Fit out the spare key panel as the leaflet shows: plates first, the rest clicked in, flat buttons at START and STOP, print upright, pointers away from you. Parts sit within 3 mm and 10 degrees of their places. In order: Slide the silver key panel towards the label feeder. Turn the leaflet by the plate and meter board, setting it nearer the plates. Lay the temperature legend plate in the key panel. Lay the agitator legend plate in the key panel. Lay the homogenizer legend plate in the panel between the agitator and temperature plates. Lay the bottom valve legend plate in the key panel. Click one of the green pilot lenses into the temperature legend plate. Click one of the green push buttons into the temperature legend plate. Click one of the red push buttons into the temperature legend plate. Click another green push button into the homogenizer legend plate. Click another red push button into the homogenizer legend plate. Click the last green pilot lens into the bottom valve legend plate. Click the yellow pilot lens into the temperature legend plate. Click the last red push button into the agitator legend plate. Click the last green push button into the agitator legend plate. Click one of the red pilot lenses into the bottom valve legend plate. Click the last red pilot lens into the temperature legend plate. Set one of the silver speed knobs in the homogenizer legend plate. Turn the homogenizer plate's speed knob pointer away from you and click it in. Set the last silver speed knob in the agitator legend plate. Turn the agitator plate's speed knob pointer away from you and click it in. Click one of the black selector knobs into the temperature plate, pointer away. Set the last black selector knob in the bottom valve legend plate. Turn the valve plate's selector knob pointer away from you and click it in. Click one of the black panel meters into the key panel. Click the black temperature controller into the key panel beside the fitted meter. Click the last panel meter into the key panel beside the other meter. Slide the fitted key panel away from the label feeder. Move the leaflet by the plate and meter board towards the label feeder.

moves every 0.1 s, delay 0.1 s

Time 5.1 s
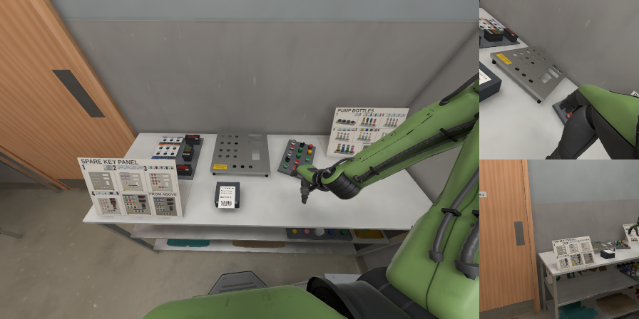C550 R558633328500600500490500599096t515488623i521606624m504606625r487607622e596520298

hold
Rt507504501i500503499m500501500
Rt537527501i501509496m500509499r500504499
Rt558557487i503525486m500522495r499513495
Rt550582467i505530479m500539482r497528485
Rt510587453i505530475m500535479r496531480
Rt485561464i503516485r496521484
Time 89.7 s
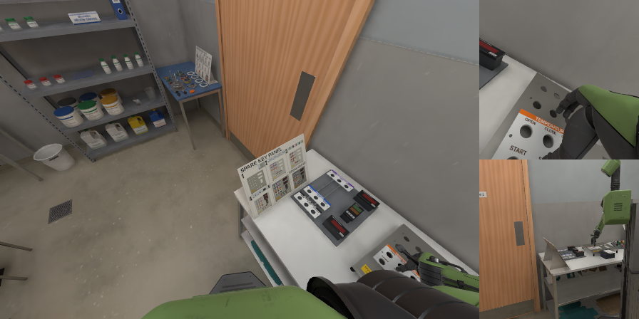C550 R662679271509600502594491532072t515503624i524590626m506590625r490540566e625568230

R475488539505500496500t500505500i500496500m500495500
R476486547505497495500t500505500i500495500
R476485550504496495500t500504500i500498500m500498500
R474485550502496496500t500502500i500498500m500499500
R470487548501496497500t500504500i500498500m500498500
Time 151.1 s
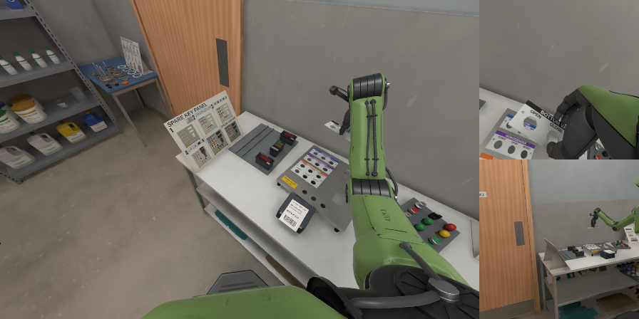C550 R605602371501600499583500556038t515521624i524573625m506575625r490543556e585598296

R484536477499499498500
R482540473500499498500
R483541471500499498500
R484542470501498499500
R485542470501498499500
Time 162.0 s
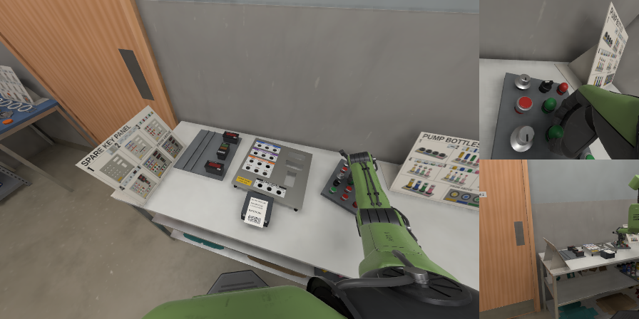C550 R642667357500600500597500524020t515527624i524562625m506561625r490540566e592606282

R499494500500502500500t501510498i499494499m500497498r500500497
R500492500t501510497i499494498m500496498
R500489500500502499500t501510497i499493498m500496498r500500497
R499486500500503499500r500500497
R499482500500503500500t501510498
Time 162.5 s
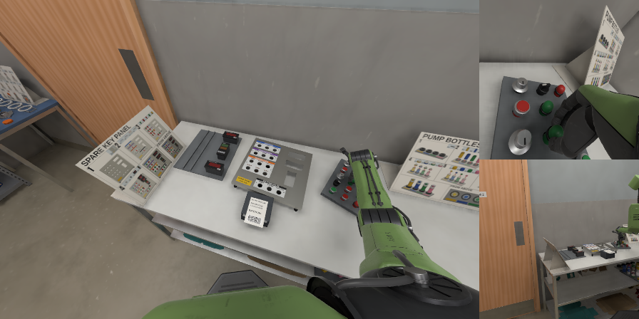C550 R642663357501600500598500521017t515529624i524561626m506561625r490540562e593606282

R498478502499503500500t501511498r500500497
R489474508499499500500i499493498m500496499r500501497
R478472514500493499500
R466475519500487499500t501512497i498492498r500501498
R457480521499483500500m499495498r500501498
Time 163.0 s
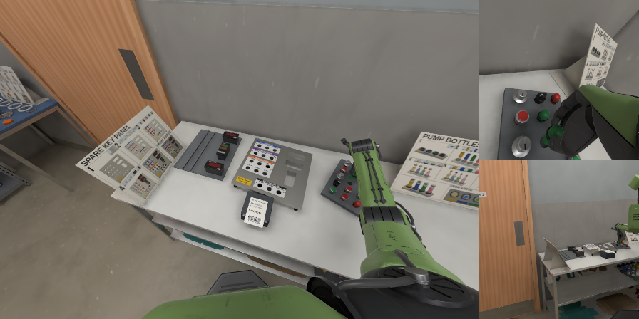C550 R637652360501600499597499522017t515529624i524560626m507561625r490541558e593605283

R452486521499481500500i498492497
R451491519499480500500r500501499
R449495515499480501500t502513496r500501499
R448497513499480501500
R447500511499480501500
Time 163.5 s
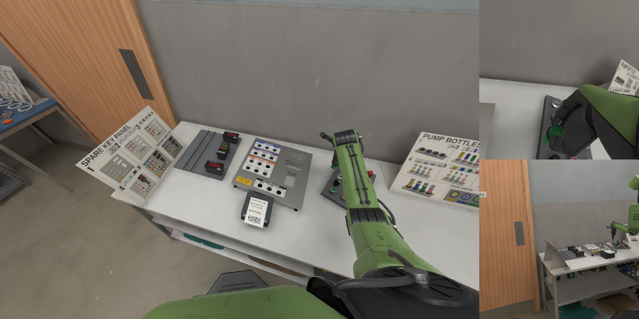C550 R611644370502600498582500557016t515529624i524560626m506561625r490543556e583611284

R446501509499481501500i499491497
R445502508499481501500t502513496m500495498
R444502508500480501500t502514496
R444501508500480502500i498491497
R444500508500481502500
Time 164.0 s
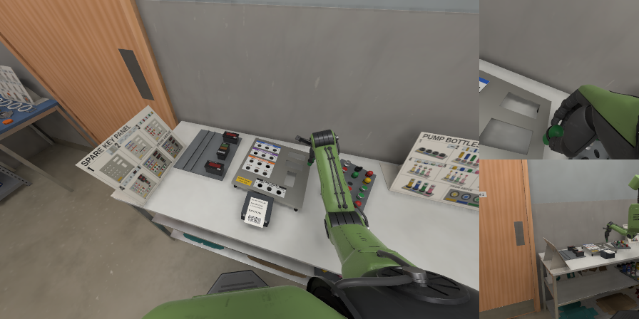C550 R582645375501600497557501582016t515530624i524560625m506561625r490543555e570618285

R444499509501481501500
R444498510501480501500
R445497510501480501500
R445498509502481501500
R445501507501481501500
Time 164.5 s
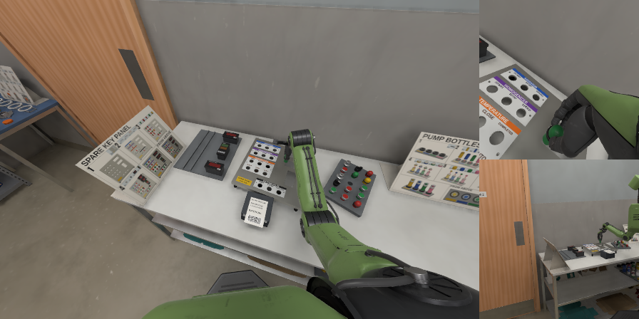C550 R554644380501600499524501597016t515530624i524560625m506561625r490543555e554621288

R446505506501481500500
R451509504501484500500
R459513501500487501500
R472515500500491501500
R483516500500495500500
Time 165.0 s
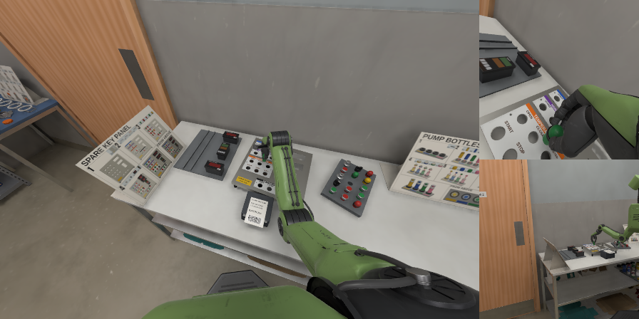C550 R530648382500600500495500600016t515530624i524560625m506561625r490543555e540621288

R492511499
R497504499500499500500
R499500500
hold
R500500500
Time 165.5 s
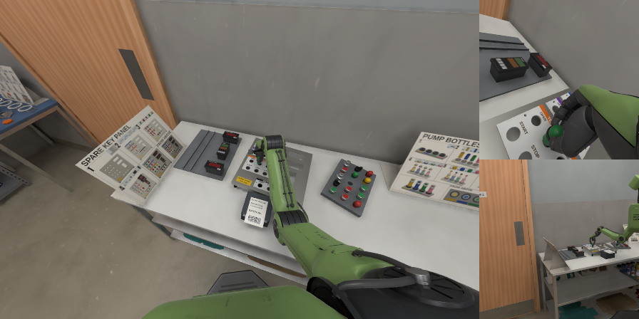C550 R526652382500600500492500600016t515530624i524560625m506561625r490543555e539622287

R502501501500501500500
R504502502500502500500
R503503502
R501505500
R500506500
R500506500
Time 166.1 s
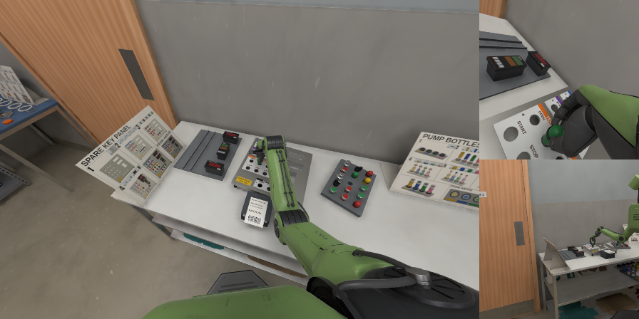C550 R527653382500600500493500600016t515530624i524560625m506561625r490543555e539621288

R500505500
R500506499
R500506499
R500506500
R500506500i498490496
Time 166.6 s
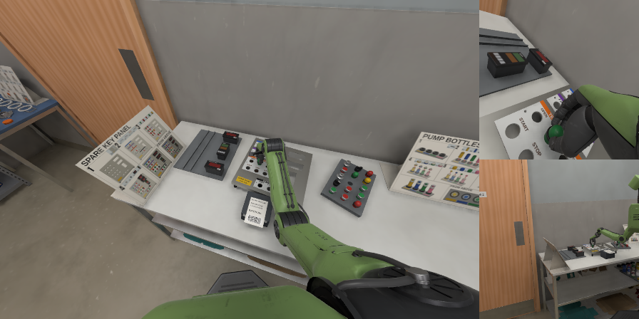C550 R528657382500600500493500600016t515530624i524560625m506561625r490543555e540622287

R500506500
R500506500
hold
hold
hold
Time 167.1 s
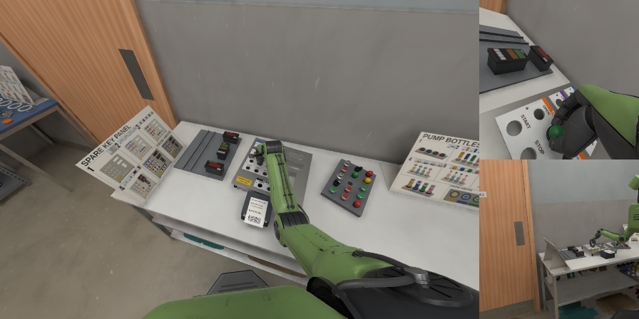C550 R528659382500600500493500600016t515529624i524560625m506561625r490543555e540622287

Rt502509498i499493498m500497499
Rt500502500i500498500m500499500
Rt500499500i500501500m500501500
R500498500t500498500i500502500m500503500
R500491500t500497500i500504500m500504500
R500485500t501504500i499498500m500499500r500497511
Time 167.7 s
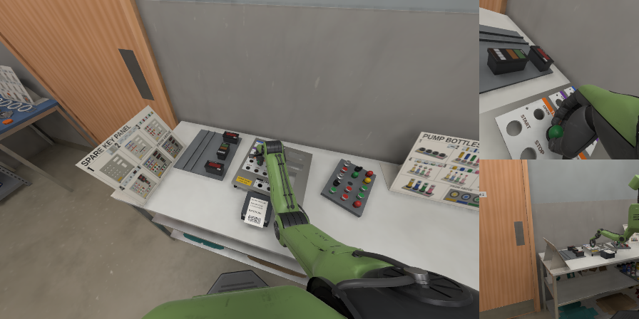C550 R528659382500600500493500600021t514527624i524562625m506563625r490543555e540622287

R500486499t501510498i499495499m500495499r500498509
R500490499t502515497i499492498m500492498r500499504
Rt500504500i500495500m500496500r500500503
Rm500497501
R500501500t499498502i501498501m500498501
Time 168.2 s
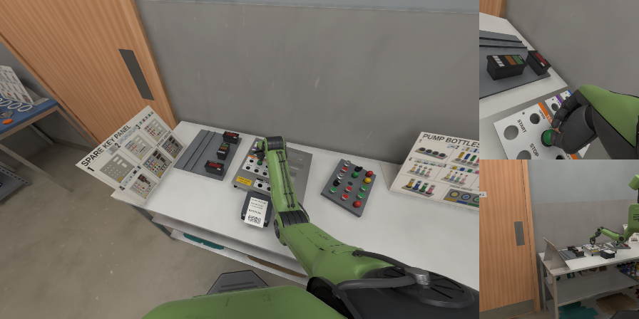C550 R528654382500600500493500600004t516538623i523556624m506558624r490540563e540622287

Rt499502500i500495500m500496500
R500502500t500504500i500495500m500495500
R500503500t500505500
R500506500m500496500
R500508500t500504500
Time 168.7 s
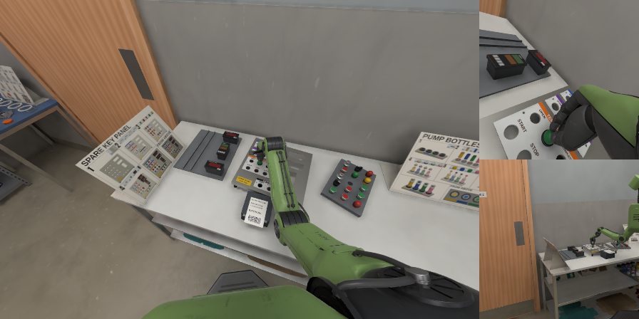C550 R528654382500600500493500600000t515539624i524551626m506552625r490540566e540622287

R500509499t500503499i500498499
R500511498t501508497i499495498m500497499r500500498
R500513498m500498499r500500497
R500515498i499496499
Rr500500497
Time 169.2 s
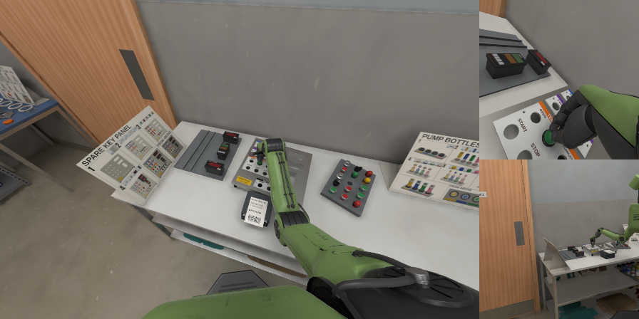C549 R528656383500600502493498600000t515540624i524549625m506548623r490540564e540622288

Rt501507498
hold
Rr500501499
hold
R501516499
R501518499
R501519499
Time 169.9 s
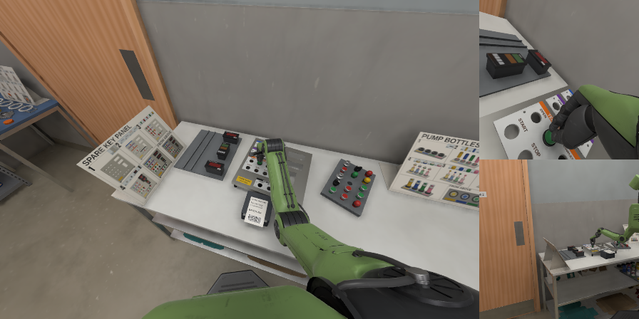C549 R528656384500600502494498600000t515540624i524549625m506547623r490541561e540622288

hold
hold
R501521500
R501523499
hold
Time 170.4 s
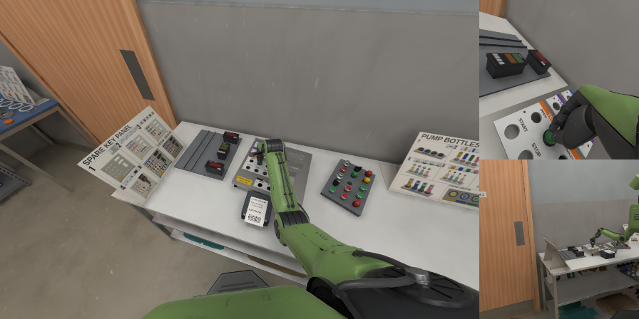C549 R528656384500600502494498600000t514539624i524549625m506547622r490541561e540622289

hold
R501509500
R501495500
R500485500
R502478499500501500500i499498499
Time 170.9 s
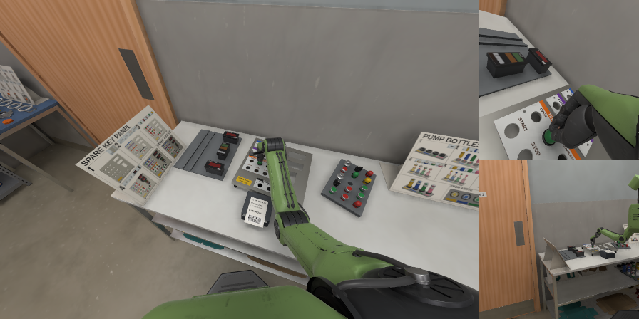C550 R528655382500600500494500600000t515541624i524549625m506549624r490541561e540622287

R513477494500506501500t500499499i500504500m500505501r500500501
R526481490499511501500t500488501i501515501m501516502r500499503
R537490487498515502500t500480501i501519501m500519501r500499505
R544498485498518502500t500481501i500519500m500519501
R546503482498519501500m500511500
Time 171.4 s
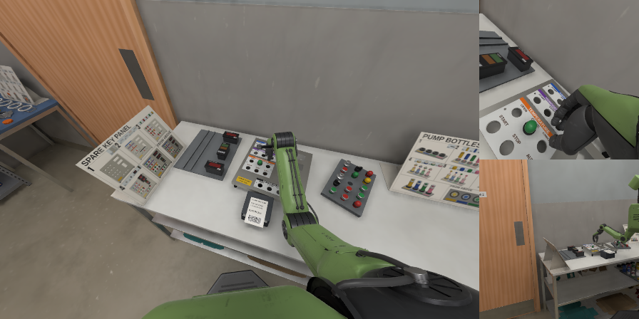C550 R540646378498600498511502599023t515528625i525565626m506565625r490540565e546622286

R546503481499519501500
R545503480499520501500
R544503480499520500500
R544503480499519500500
R544503481500519499500
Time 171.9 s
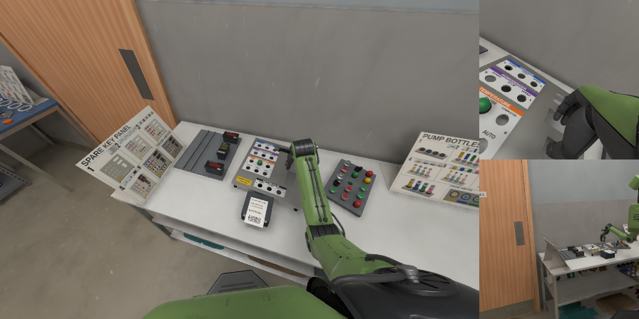C550 R565648367495600498548504587038t515520625i524573625m506573625r490540566e565624277

R544503481500520499500
R543503481499520499500
R542503481499519499500
R541504482500519498500
R541505483500519498500
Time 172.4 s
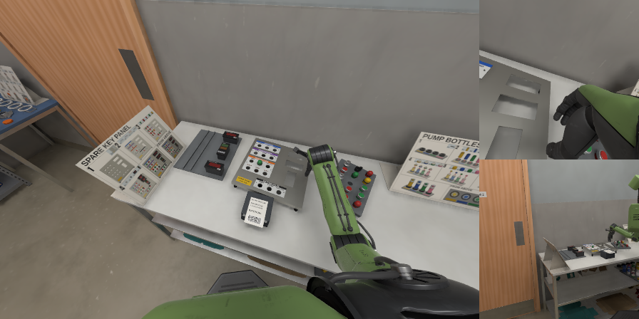C550 R585650358497600499574503568038t515520625i524573625m506573625r490540566e577622271

R540505483499520498500
R539506483499519498500
R537508483500519498500
R533511485500517498500
R529513486500514498500
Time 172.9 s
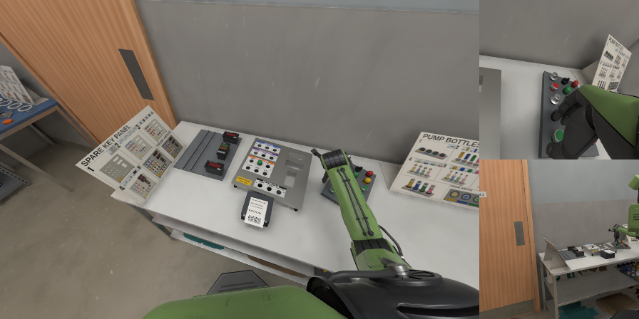C550 R607654349499600500594501535038t515520625i524573625m506573625r490540566e589618266

R522515489500509499500
R514515493500505499500
R507510496
hold
hold
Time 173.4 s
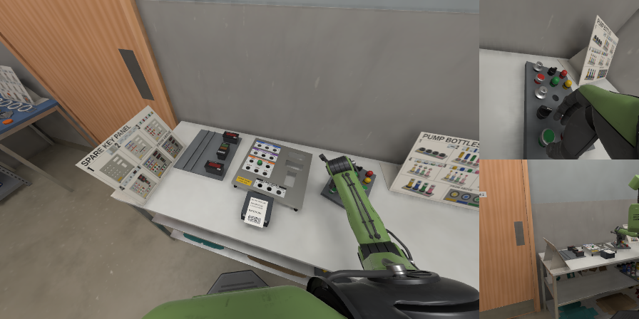C550 R614660345500600500596500526038t515520625i524573625m506573625r490540566e591617264

hold
hold
R500508501500498500500
R501516501500495500500
R501519501500494500500
R500516501500495500500t500505500i500496500m500495500
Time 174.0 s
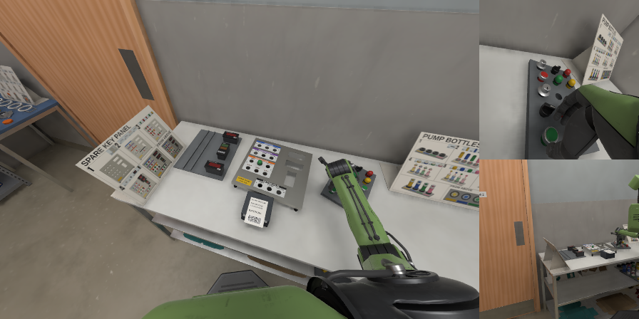C550 R614664346500600499595500531038t515520625i524573625m506573625r490540566e591618263

R499511500500497500500t500506500i500495500
R499507500501498500500t500506500i500495500m500495500
Rt500505500i500495500m500495500
Rt500505500i500495500m500495500
Rt499500500i500495500m500494500
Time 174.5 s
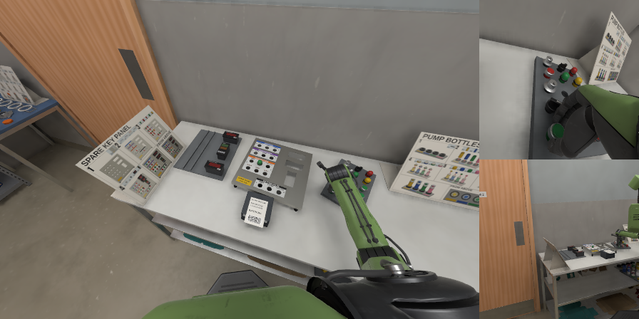C550 R614668346500600500594500535025t515527625i524566626m506567626r490540566e590619262

Rt500502499i499499499m500498499
R500500500t500508498i499498499m500497498r500500499
Rt501515496i499497499m500496498r500500497
Rt501517496i499494499m499493498
R500498500t501515496i499493498m499493497r500500497
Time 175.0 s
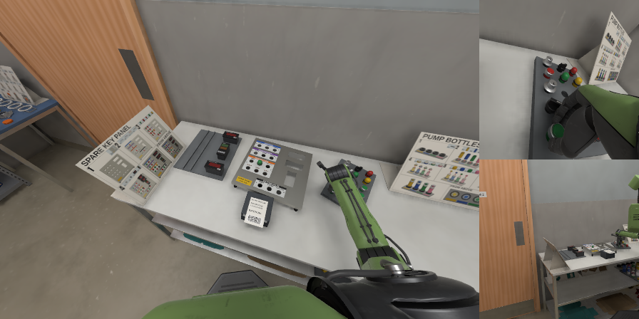C550 R614668346500600500594500535022t515528624i524565625m506566626r490540564e590619262

R500496500500501500500m500492497r500500497
R500493500
R500491500500502500500m500492497r500500497
R499489500500502500500
R499487500499503499500t501512497i499494499m499493498r500501497
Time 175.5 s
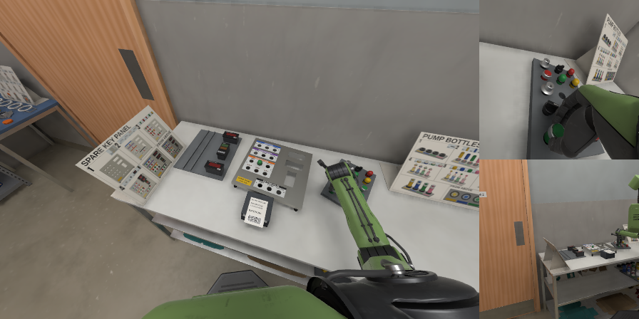C550 R614665346500600500594500533022t515528624i524565625m506566625r490540560e590618262

R500483500499503499500t500510498i499495499m500494498
R498478501500503499500r500501498
R488474505500500500500r500501498
R475472509500494501500
R464474512500488502500
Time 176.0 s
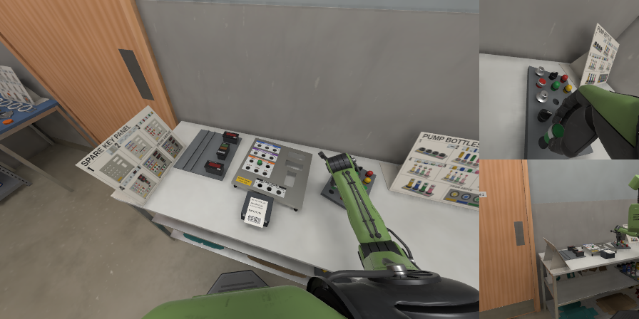C550 R611655347501600500595499531023t515528625i524565625m506566626r490542556e591617265

R458477513500483502500
R459482513500481501500
R461486512500480501500
R462489512500481501500
R461491511499481501500
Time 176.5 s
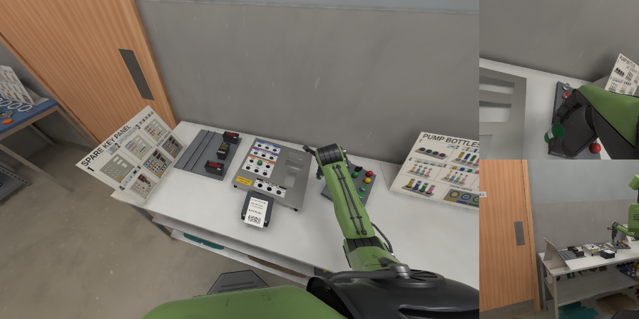C550 R591644353499600500581501559023t515528625i524565625m506566626r490542556e584620269

R458491511499481501500
R454490511499480502500
R450488511500481503500
R448487511500481503500
R448486511501481503500
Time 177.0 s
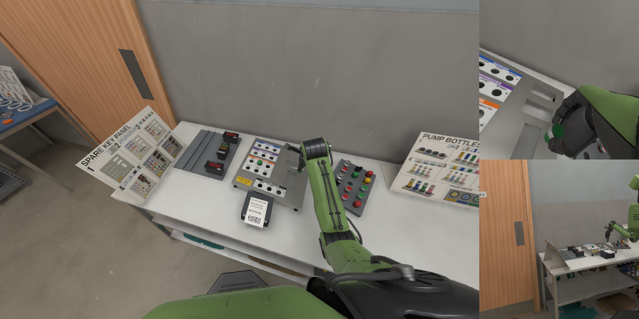C550 R567639359496600498555504583023t515528625i524565625m506566626r490542556e571624274

R448486511501481503500
R449487511502481503500
R450489511502481502500
R451492511503480501500
R453495512503480500500
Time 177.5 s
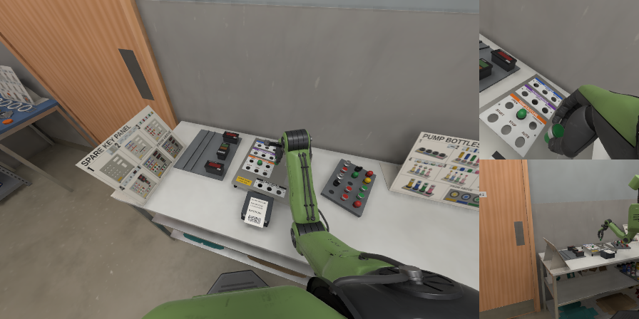C550 R539632365493600499519502598023t515528625i524565625m506566626r490542556e548625282

R455501513503481500500
R457509514502481499500
R460520515502482498500
R464529514501483497500t501513496r500501500
R472535511501487497500t501514496i499494498m499493497
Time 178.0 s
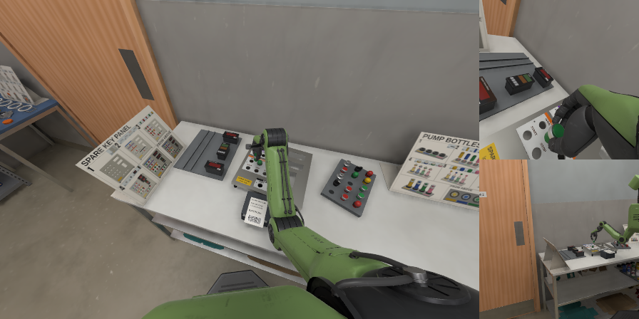C550 R517639373497600500485500599022t515528625i524565625m506566626r490542556e533623285

R482535507500491497500t502515496i499493498m499492497
R490531503500495498500t501514496
R495524501500497499500
R498514500
hold
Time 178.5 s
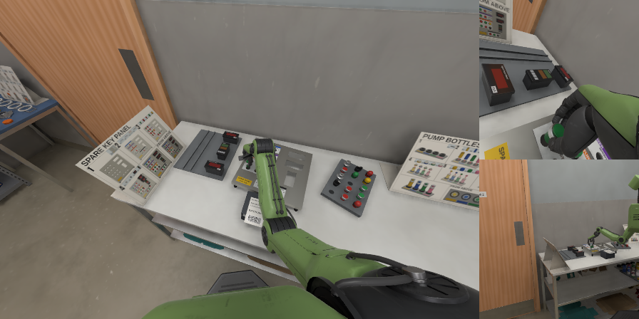C550 R512652375500600500475500597022t515528624i524564625m505566625r490543556e530623283

R500500500
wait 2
R501502500
R501503500
R501504499
R500505500
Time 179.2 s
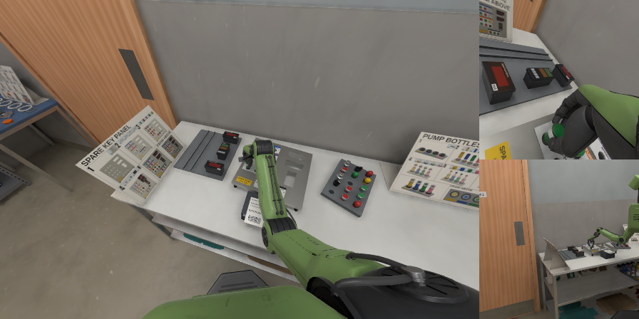C550 R512654375500600500475500597022t515528624i524564625m505566625r490543556e530624283

R500506500
R500506500
R500506500
R500506500
R500505500
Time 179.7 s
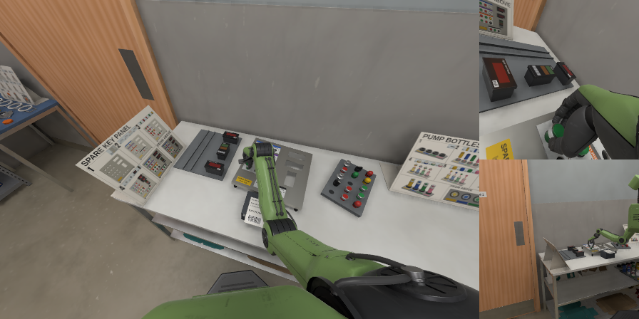C550 R512657375500600500475500597022t515528624i524564625m505566625r490543556e531624282

R500505500
R500506500500500500500
R500506499
R500505499
R500503500
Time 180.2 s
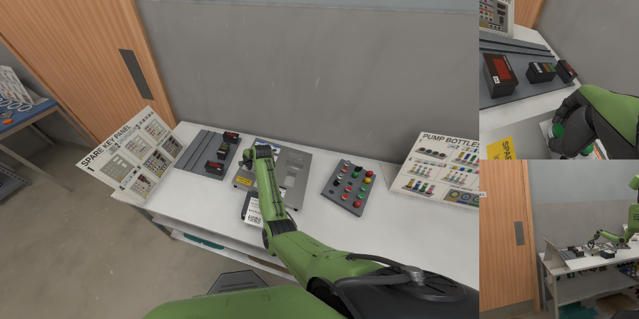C550 R512660375500600500475500597022t515528624i524564625m505566625r490543556e531624281

hold
hold
R500500500
Rt500510497i500495498m500494498
Rt500503499i500498499m500498499
Rt500499500i500501500m500501500
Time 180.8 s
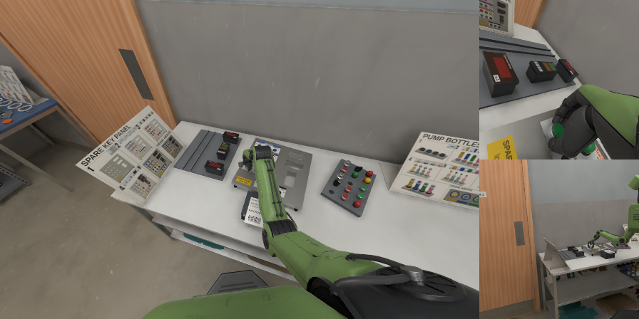C550 R512661375500600500475500597022t515528624i524564625m505566625r490543556e531625281

Rt500498500i499503500m500502500
R500498499t500497500i500504500m500503500
R500493499t500497500i500504500m500504500
R500488500t500505500i500496500m501495500r500497510
R500489502i500496500m501495500
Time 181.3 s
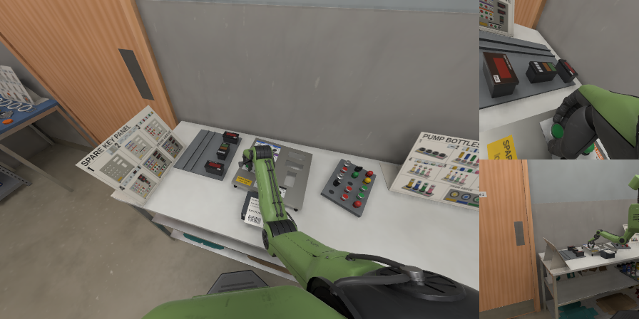C550 R512660375500600500475500597030t515525624i524569625m506569625r490543556e531625281

R501493502500501500500i500496500m501494500
Rt500504500i500496500m500494500
Rt500504500i500496500m500494500
Rt500504500i500496500m500494499
Rt500504500i500496500m500494499
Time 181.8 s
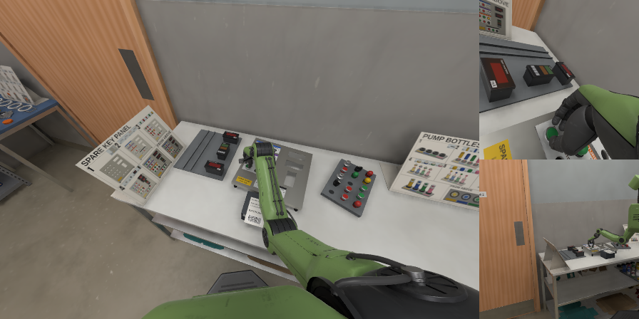C550 R512656375500600500476500597015t515532624i524562625m506560626r490540566e531624282

R500502500t500504500i500496500m500495500
R500504500t500504500i500495500m500495500
R500507500t500504500i500495500m500495500
R500509500t500504500i500495500
R499511499t500501500i500495500
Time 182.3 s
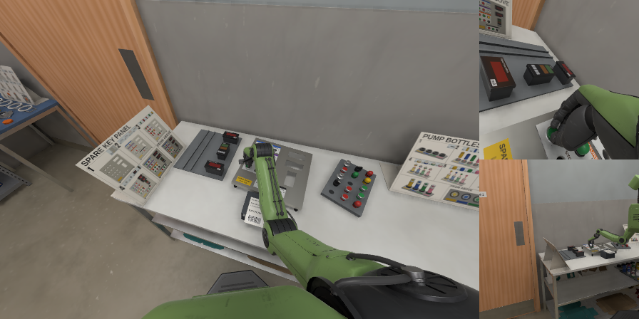C550 R512658376500600501476499597001t515537625i524555625m507551625r490540566e531624282

R500514499t500504498i499499499
R500517499t501508497i499498498m500499499r500501498
R500519499r500500497
Rr500500497
Rr500500497
